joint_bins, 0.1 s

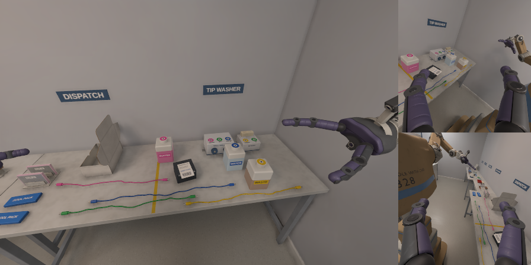R joints 68 52 -32 88 -83 57 127, 363 -197 1373, -17 97 -15, 97 20 15, 126, tips 0 -74 146, 0 74 147. L joints 46 132 -76 127 30 49 -151, 290 383 1364, 64 -74 -18, -64 -65 41, 126, tips 0 75 146, 0 -74 147. Torso joints 673. Base. Head 4 33. Camera 102 7 1563, 83 6 -55, 7 -100 0

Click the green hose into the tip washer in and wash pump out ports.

129 128 127 127 128 128 128 255 128 128 128 128 128 128 128 127 128 127 128 128 128 255 128 128 128 128 128 128 128 130 130 128 128 128
